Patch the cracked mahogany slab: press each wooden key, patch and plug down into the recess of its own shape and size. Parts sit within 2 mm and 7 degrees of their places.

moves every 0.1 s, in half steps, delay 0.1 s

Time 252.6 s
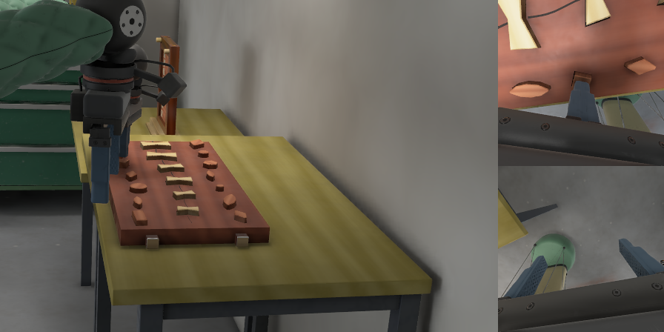C516 R462586508500600500505500400110e373562424 L440636712498600500484500401000e368568813

L497530501
L497530501
L497536501
L497538501
hold
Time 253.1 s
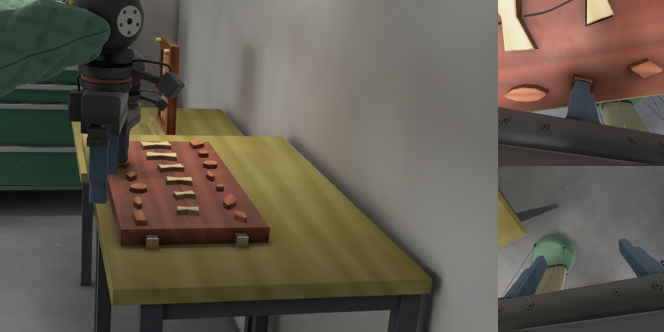C516 R462586507500600500505500400110e373562424 L439639712499600501484501401000e368569813

hold
hold
L497520501
L497502501
L497488501
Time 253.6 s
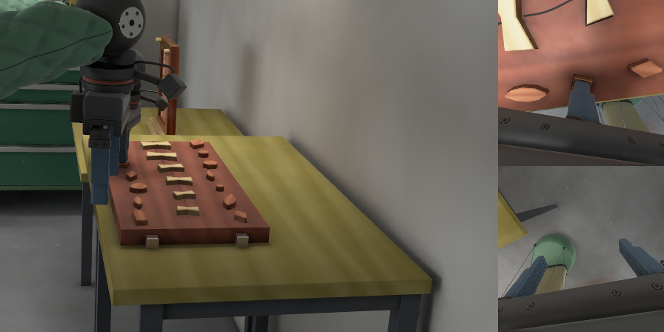C516 R462587507500600500505500400110e374562424 L439639712499600501484500401000e368569813

L499474502
L499448502
L499428502500500500540
L499410506499500502540
L495402516499500502540
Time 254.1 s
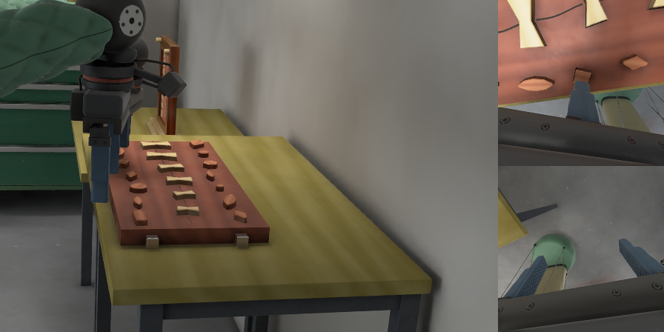C516 R462586508500600500505500400110e373562424 L440628712498600500484500401004e367568813

L489398531500500500540
L481408542501500498540
L476438551500500500540
L476468553500498500534
L481492545
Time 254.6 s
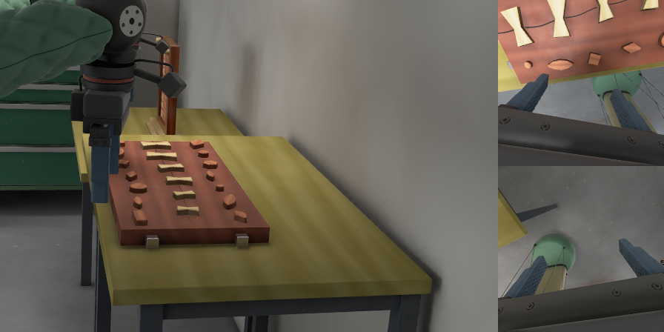C516 R462586507500600500505500400110e373562424 L436607721498600500484500401105e356564815

L488500530
L494504515
hold
hold
hold
